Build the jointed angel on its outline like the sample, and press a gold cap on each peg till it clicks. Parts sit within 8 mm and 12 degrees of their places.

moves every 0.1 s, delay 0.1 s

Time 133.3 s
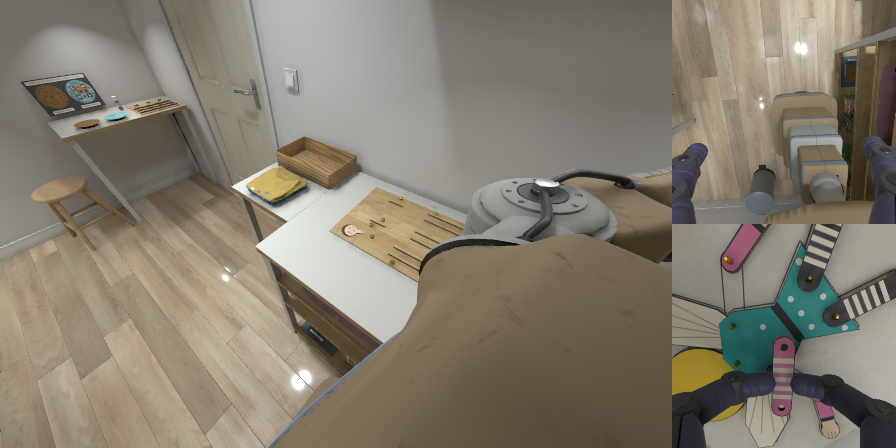C544 R653634329500600500402500480011t500485631i500513631e616535298 L407544263500600500565500576126t500575646i500426647e429476206 E450545

B468500499
B460500499
B461500499
B471500500
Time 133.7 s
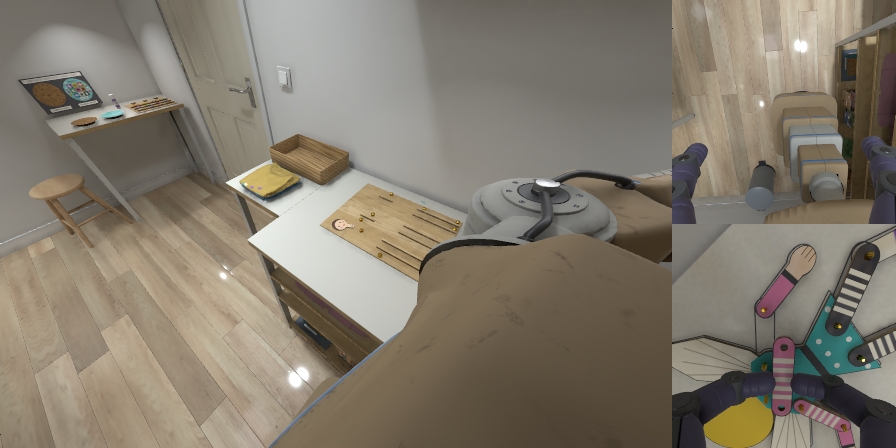C544 R653634329500600500402500481011t500485631i500513631e613535300 L407543262500600500565500576126t500575646i500426647e427476206 E450545

B487500500
hold
hold
hold
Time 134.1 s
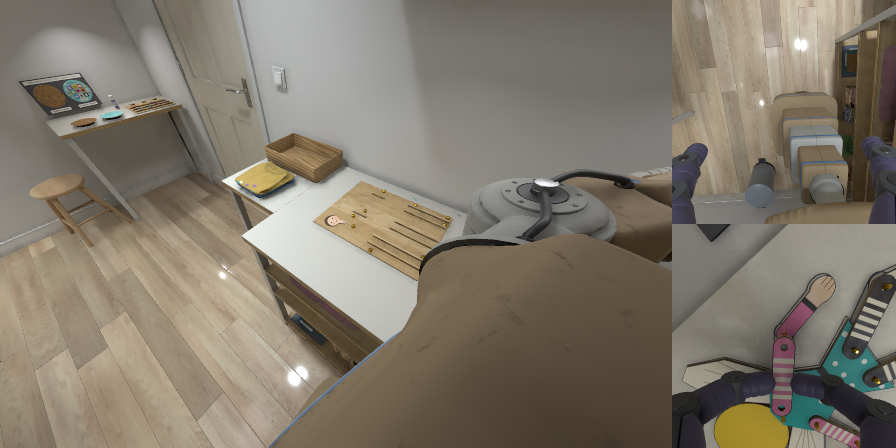C544 R652634330500600500402500480011t500485631i500513631e616534298 L406544263500600499565500576126t500575646i500426647e429477206 E450545

hold
hold
hold
hold
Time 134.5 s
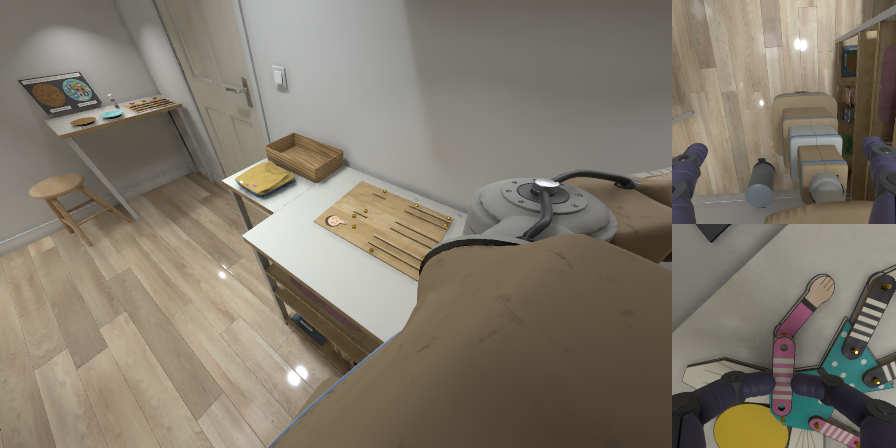C544 R653634330500600500402500480011t500485631i500513631e615535299 L407544263500600500565500576126t500575646i500426647e428476206 E450545

hold
hold
hold
R500501498
R500503498
